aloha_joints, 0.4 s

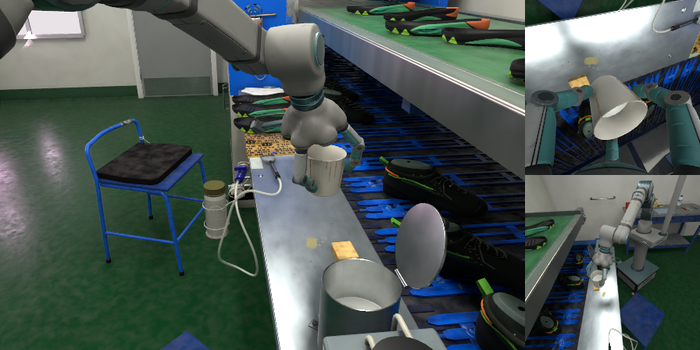R joints -25 43 6 67 -7 39 16, 785 265 190, 42 11 -90, 87 22 43, 78, tips 0 -49 178, 42 24 178, -43 24 178. Camera 180 -257 559, 58 69 -44, 76 -65 -1
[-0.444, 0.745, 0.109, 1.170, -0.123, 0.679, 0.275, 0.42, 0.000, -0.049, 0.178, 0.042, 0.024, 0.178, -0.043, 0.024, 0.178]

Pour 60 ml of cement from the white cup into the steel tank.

[-0.409, 0.483, 0.171, 1.442, -0.159, 0.677, 0.386, 0.34, 0.000, -0.034, 0.174, 0.024, 0.014, 0.172, -0.024, 0.015, 0.173]
